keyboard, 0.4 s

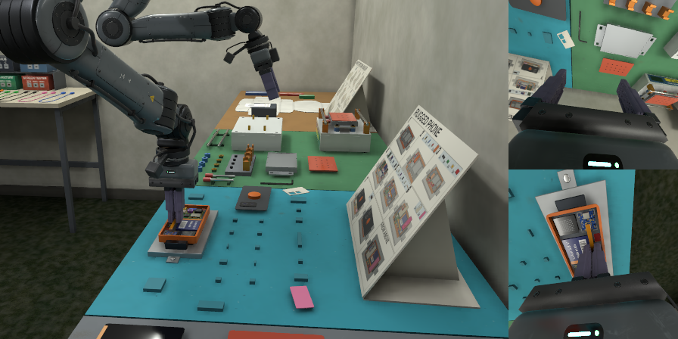R -167 409 927, -1 100 0, -100 -1 8, 6. L 56 201 1327, 34 94 -2, 7 0 100, 94. Base. Camera 458, 0 31 95, 100 -1 0

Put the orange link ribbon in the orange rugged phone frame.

R> f5
